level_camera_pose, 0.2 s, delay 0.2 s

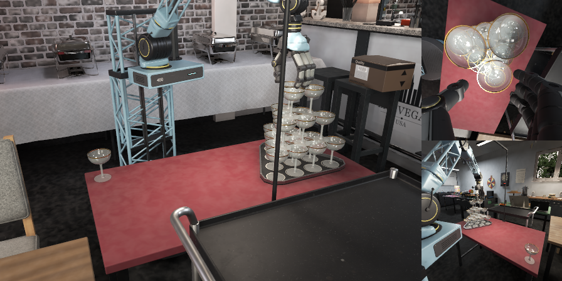R 303 310 1330, 2 100 -5, 62 -5 -79, 102, tips 0 -62 176, 30 54 179, 0 63 178, -30 54 178. Base. Camera 689, 0 39 92, 100 1 0
R576577583502600495562495421102t500500500i500500500m500500500r500500500 B500500500

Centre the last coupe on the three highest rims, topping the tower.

R552578580502600496561496421102
